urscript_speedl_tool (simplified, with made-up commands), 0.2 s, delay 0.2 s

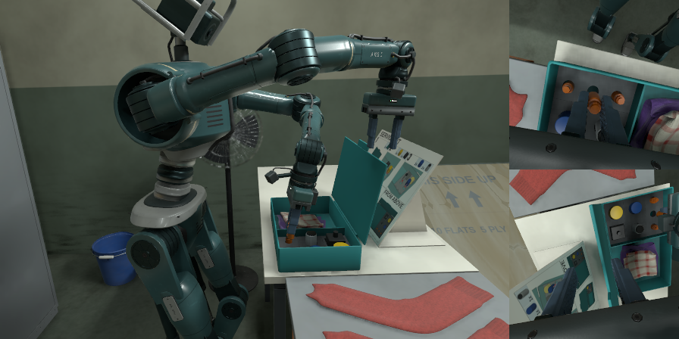R 311 179 809, -7 100 1, -100 -7 -2, 45. L 86 396 799, -22 98 -1, -1 1 100, 17. Base. Camera 1309, -1 28 96, 100 3 0

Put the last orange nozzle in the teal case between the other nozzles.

right: speedl(in_tool([0.000, 0.000, 0.000, 0.00, 0.00, 0.00]), a=5)
right: rq_move(150)
left: speedl(in_tool([-0.005, 0.001, 0.028, 0.00, 0.00, 0.00]), a=5)
left: rq_move(230)
set_base([0.000, 0.000, 0.00])
